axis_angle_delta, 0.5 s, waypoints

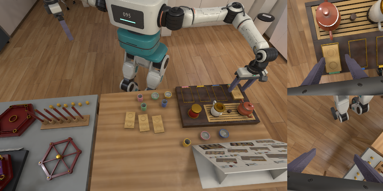R 324 -326 301, 0 0 -100, 51 86 0, 128. L 101 702 80, 0 0 -100, 51 -86 0, 67. Base. Camera 793 468 783, -47 -29 -83, -48 88 -3

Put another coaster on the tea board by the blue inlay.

right position: 0.0 0.0 0.0
left position: 13.2 -11.3 5.3; rotation: -0.23 0.16 0.96 1.4; gripper: 7.0
base: 0.0 0.0 0.0
